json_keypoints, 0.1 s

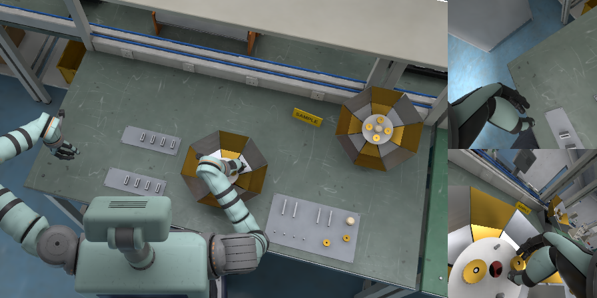R 399 -233 112, 0 0 -100, 48 -88 0, 30, tips 13 18 104, 20 60 106, 5 60 105. L 429 321 217, -1 -60 -80, 15 -80 59, 16, tips 13 -25 105, 20 -54 105, 6 -54 106. Base. Camera -234 -222 1718, 41 1 -91, 0 -100 -1
{"right": {"points": [398.8, -232.8, 231.6, 387.1, -211.3, 111.5, 411.0, -254.8, 111.7], "thumb": [13.0, 17.8, 104.4], "index": [20.2, 60.3, 105.7], "middle": [5.4, 59.8, 105.4]}, "left": {"points": [430.1, 392.5, 313.1, 431.4, 306.6, 227.4, 425.9, 335.5, 206.0], "thumb": [12.6, -24.9, 104.7], "index": [20.3, -53.9, 105.4], "middle": [5.6, -54.1, 105.7]}, "base": [0.0, 0.0, 0.000]}

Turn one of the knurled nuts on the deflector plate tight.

{"right": {"points": [398.9, -232.8, 231.5, 386.7, -211.7, 111.5, 411.5, -254.6, 111.6], "thumb": [13.2, 17.4, 104.2], "index": [20.1, 59.5, 105.3], "middle": [5.4, 59.1, 105.4]}, "left": {"points": [430.1, 392.1, 313.3, 431.5, 306.1, 227.6, 425.9, 335.4, 206.0], "thumb": [12.7, -24.7, 104.7], "index": [20.2, -53.1, 105.4], "middle": [5.5, -53.7, 105.7]}}
